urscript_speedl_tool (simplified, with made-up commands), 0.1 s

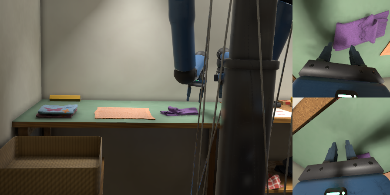R 420 229 1714, 2 100 1, -22 2 -98, 28. L 264 250 1674, -11 99 0, -99 -11 3, 54. Base. Camera 1102, 1 15 99, 100 -3 0

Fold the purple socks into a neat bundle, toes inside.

right: speedl(in_tool([0.098, -0.049, 0.007, -0.03, -0.05, -0.37]), a=5)
right: rq_move(179)
left: speedl(in_tool([-0.021, -0.053, 0.032, 0.01, 0.03, 0.01]), a=5)
left: rq_move(108)
set_base([0.000, 0.000, 0.00])
